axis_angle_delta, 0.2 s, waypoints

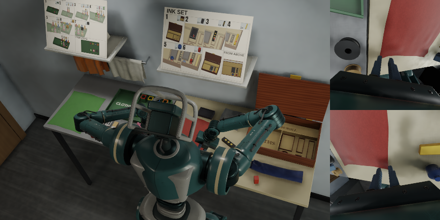R 322 -10 52, -8 36 -93, 6 -93 -36, 19. L 324 238 52, -7 -36 -93, -7 -93 37, 19. Base. Camera -568 -419 1512, 56 36 -75, 39 -91 -15

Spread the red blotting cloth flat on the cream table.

right position: 1.4 0.2 0.8; rotation: -0.21 -0.42 0.88 6.6
left position: 1.4 -0.3 0.8; rotation: 0.24 -0.46 -0.86 6.9; gripper: 2.1
base: 0.0 0.0 0.0
